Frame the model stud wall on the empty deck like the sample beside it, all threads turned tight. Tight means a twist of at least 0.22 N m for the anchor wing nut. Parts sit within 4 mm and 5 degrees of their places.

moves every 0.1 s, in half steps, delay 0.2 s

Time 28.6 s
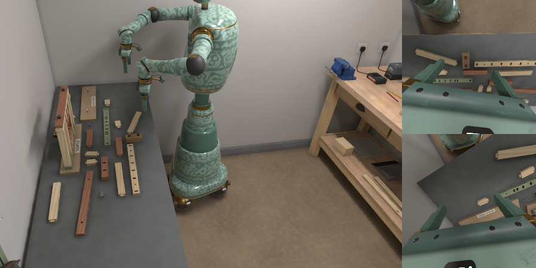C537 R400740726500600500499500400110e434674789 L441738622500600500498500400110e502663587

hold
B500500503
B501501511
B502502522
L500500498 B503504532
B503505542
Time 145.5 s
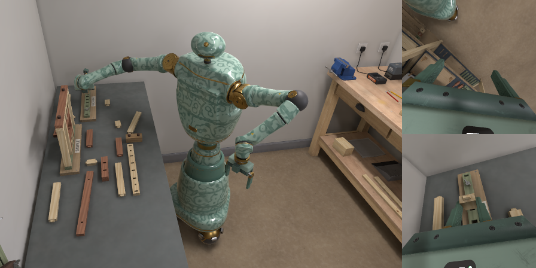C537 R333777718482564574597501523031e404727714 L558779529500600500575500434110e610678547

R502516502
R502516502
R500516500
R500514500
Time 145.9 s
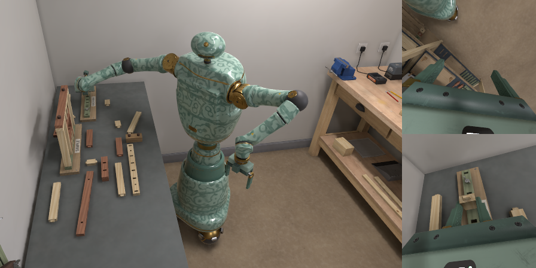C537 R333780718481564574597500524031e404729713 L558779529500600500575500434110e610678547

R500512500
hold
R502504500498500500500
hold
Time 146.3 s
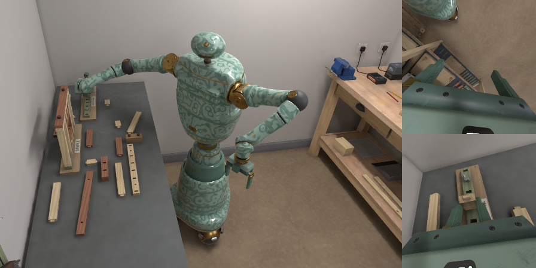C537 R333783718481564575597500524031e404730712 L558779529500600500575500434110e610677547

hold
R500500500500500500500
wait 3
R500500502500500500513
hold
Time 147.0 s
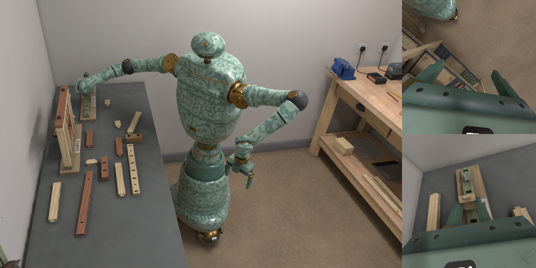C537 R333783718481564574597500524031e404730713 L558779529500600500575500434110e610678547

hold
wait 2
R502494498
R502488498498500500500
R507474495496500499500
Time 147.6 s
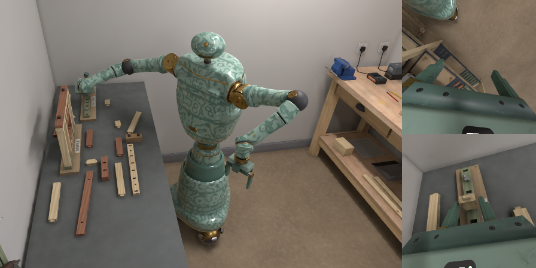C537 R333783718481564574597500524044e404730712 L558779529500600500575500434110e610677547

R512456490494500499512
R529442473481500494500
R547436452465500490500
R562442436453498487500
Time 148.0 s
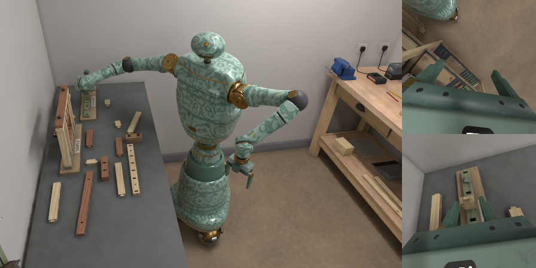C537 R334778717482566573597500525056e404727715 L558779529500600500575500434110e610677547

R572456428446498484500
R577472423440498481500
R577486423438500481500
R577496423438500481500
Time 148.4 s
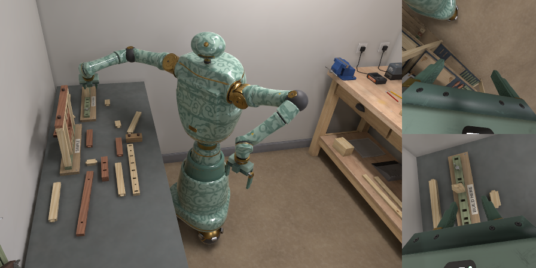C537 R346766704487587548596500526056e408713726 L558779529500600500575500434110e610678547

R575502422438498481500
R573506422438498481500
R573510422438498481500
R575520422438498481500
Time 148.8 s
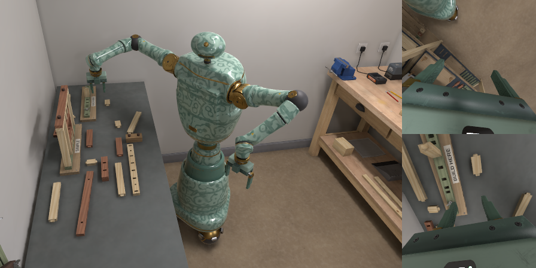C537 R363764687499600506596500528056e415698734 L558779529500600500575500434110e610678547

R577528421438498481500
R573540424444500484500
R567552431450500485500
R555554445464500487500
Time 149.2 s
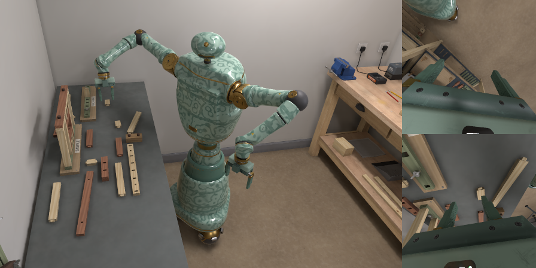C537 R379768670512592463595499530056e420693739 L558779529500600500575500434110e610678547

R542548461479500494500
R529534475490500498500
R517520485496500499500
R510510492
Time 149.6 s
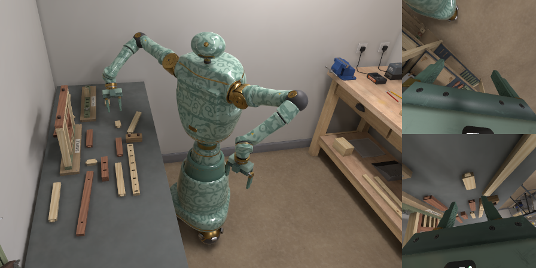C537 R391779658519578440595500530056e419698739 L558779529500600500575500434110e610678547

R505506495
R502504498
R502502500
hold
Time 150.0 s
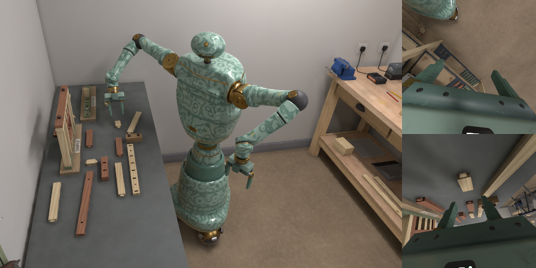C537 R393782655520577439595500530056e418700738 L558779529500600500575500434110e610677547

hold
R500514500
R500530498
R498546498498500500500
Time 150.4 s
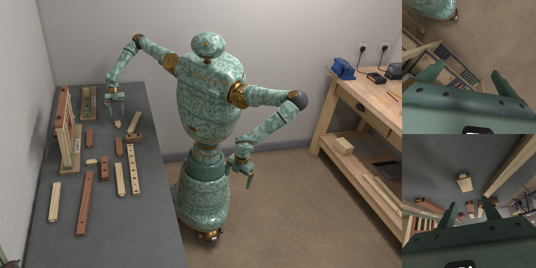C537 R394783655519577439595500530056e418700738 L558779529500600500575500434110e610678547

R498552498
R500546500
R500534502
R500520502
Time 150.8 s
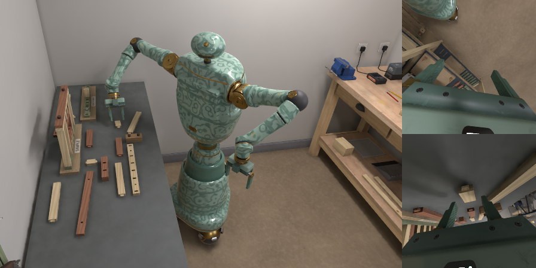C537 R393793655520576438595500531056e415705736 L558779529500600500575500434110e610678547

R502510500
R500504500498500500500
R500500500
hold
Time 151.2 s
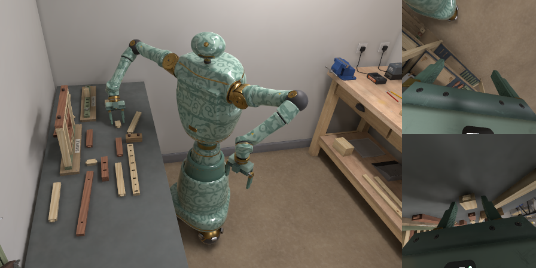C537 R394797655520576438595500531056e414707734 L558779529500600500575500434110e610678547

R500498500500500500460
R500498500500500500460
R500500500500500500460
R500500500500500500469
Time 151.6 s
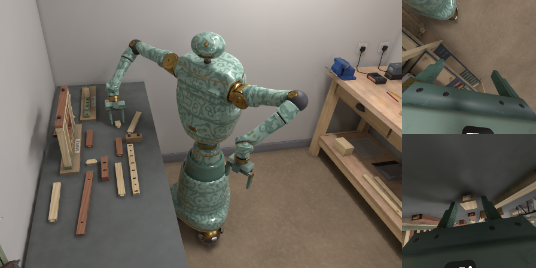C537 R393797655520576438595500531042e414707734 L558779529500600500575500434110e610678547

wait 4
R500492500
R500482500
R500466502504500503500
R497450508509500504500
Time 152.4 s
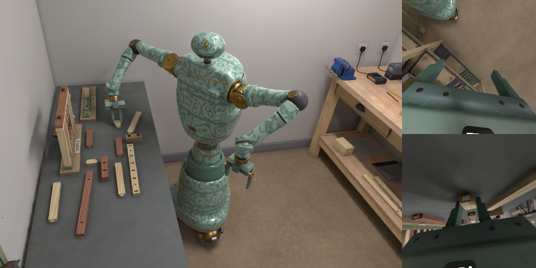C537 R393796655520576438595500531031e414707734 L558779529500600500575500434110e610678547

R480440521521500506500
R458440539535502510500
R439452556548502515500
R427466566556502518500
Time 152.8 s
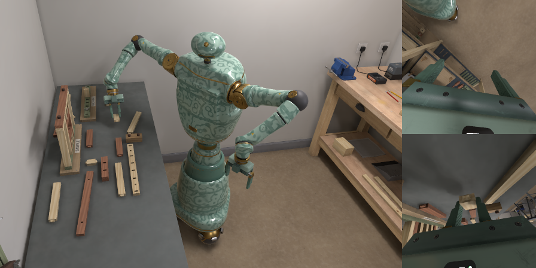C537 R390785658517583447595500530031e417701737 L558779529500600500575500434110e610678547

R422478569558504519500e482522485
R424482570560504519500
R427484568560504519500
R431486567560504517500
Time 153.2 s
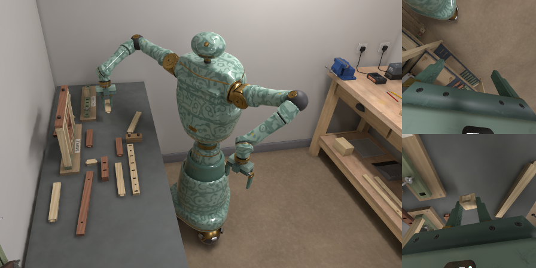C537 R375778672505599484596500528031e416700736 L558779529500600500575500434110e610677547

R431486567560504517500
R431484567560502517500
R429484568560502515500
R424484570560502515500
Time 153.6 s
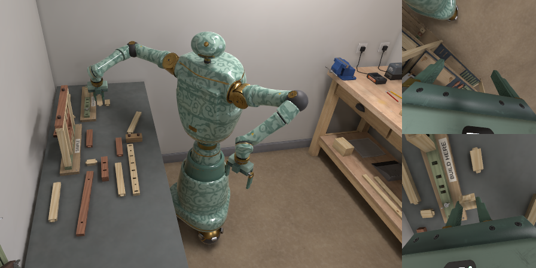C537 R360774687492596527597501525031e410709729 L558779529500600500575500434110e610678547

R420486573556502514500
R422492571550500513500
R439508554537500509500
R461524536523498506500
